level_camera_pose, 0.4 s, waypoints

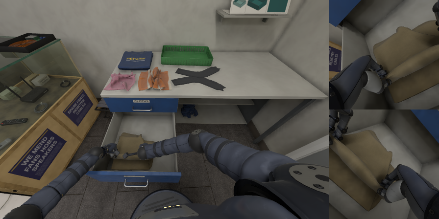R -145 831 301, 0 98 -18, -20 18 96, 2, tips 19 33 124, 22 51 126, 4 49 124, -12 47 121, -27 49 110. L -343 830 304, 3 99 -17, -1 -17 -99, 3, tips 20 -32 124, 21 -51 126, 7 -49 126, -13 -47 122, -28 -49 109. Base. Head -14 49. Camera 924, 0 75 66, 100 0 0
R464708325500598482480518596002t500500500i500500500m500500500r500500500l500500500 L414708326503599483499483401003t500500500i500500500m500500500r500500500l500500500 B500500500 E500500

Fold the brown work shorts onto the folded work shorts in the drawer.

R464715319500597475483524595000t501536482i496476488m500493496 L414715320503598483499483401000t500461481i497524487m498512493 E497499
